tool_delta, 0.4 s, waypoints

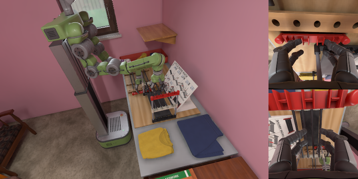R 93 660 730, 0 100 0, -99 0 -16, 33, tips 19 -24 146, 18 25 146, -18 25 147, -18 -25 147. L -39 901 993, 7 96 -28, 98 -2 18, 60, tips 18 37 147, 18 -39 146, -18 -37 146, -18 38 147. Base. Camera 952, -9 66 75, 99 13 0

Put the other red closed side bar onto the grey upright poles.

R500500500t500500500i500500500m500500500r500500500 L501499501498500500482t500491498i500514498m500513498r500487498 B500500500
